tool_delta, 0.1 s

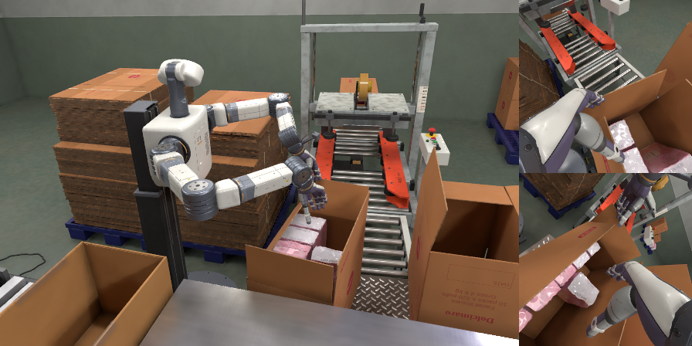R 153 787 1212, 20 96 -20, 31 13 94, 96, tips 15 -13 123, 21 107 124, 4 107 125, -13 107 121, -28 105 102. L 196 806 1498, 23 87 -43, -42 -31 -85, 96, tips 15 12 123, 21 -106 124, 4 -106 125, -13 -107 122, -28 -104 102. Base. Camera 1143, -2 45 89, 100 4 0

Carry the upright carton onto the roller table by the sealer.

R500500500t500500500i500500500m500500500r500500500l500500500 L515490490511505508500i500500500m500500500 B500500500
